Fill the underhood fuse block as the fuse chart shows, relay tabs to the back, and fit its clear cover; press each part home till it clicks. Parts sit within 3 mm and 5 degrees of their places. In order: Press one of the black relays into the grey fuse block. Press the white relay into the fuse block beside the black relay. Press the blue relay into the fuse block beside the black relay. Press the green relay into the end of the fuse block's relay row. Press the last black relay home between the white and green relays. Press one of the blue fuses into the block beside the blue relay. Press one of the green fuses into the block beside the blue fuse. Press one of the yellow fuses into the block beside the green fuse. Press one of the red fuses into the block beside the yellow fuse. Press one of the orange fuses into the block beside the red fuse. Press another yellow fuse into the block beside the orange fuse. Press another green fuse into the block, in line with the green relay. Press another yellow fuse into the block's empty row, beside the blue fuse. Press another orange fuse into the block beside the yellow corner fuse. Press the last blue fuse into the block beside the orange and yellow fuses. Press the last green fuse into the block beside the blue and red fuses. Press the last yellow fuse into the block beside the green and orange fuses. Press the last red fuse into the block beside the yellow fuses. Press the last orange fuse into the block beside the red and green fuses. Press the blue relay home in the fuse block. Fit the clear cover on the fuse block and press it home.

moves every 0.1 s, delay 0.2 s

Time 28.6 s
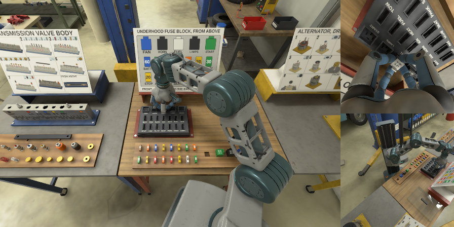C555 R492649368498600501400498500021t500480657i521500656m500521656r480500657e538566314 E529554

R499501500t500498500i502500500m500502500r498500500
R499499500t500496500i504500500m500504500r496500500
R499492500t500491500i509500500m500510501r491500500
R500484500t500491500i509500500m500512501
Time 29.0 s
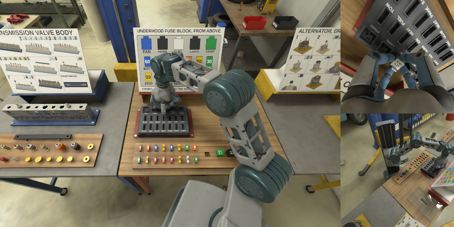C555 R493648368499600501400499500025t500478657i523500657m500521656r477500657e538565313 E529554

R505477497i505500500m500513501
R513475492t500503501i497500501m500500501r503500501
R527482483t500504499i495500499m500493498r506500498
R539492475499499500500t500503500i498500500m500497500r503500500
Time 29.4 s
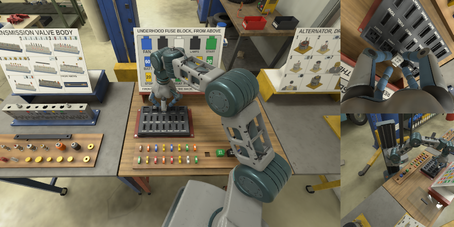C555 R494641367499600501400499500046t500469657i531500657m500534657r470500657e539563312 E529554

R546498470t500502500i498500500m500496500r501500500
R547499469499499499500t500502499i497500499m500498499r503500499
R547499469t500508497i488500495m500488495r513500495
R547500470t500501500i499500500m500498500r502500500
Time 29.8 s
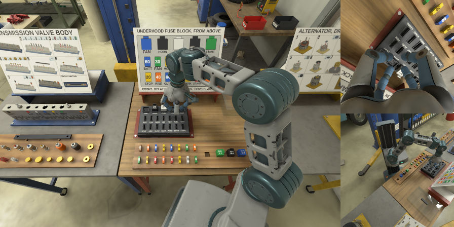C555 R510638357499600501400499499036t500473657i527500657m500528657r474500657e551556302 E529554

R548500470t500504499i493500498m500493498r507500498
R547500469t500496502i505500503m500504503r493500503
R547500469
R548500469
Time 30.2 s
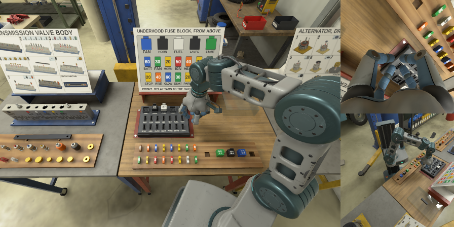C555 R530638344500600501400500498024t500478656i520500655m500521655r481500655e567549289 E529554

R548500470i503500501
R547500470
R547500470
R547500469
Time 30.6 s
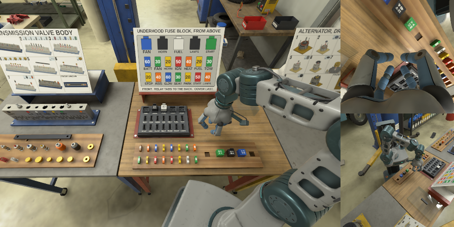C555 R551638331500600501400500498032t500474657i525500657m500525657r474500657e580545273 E529554

R547502469
R546505470
R541509474
R533513478
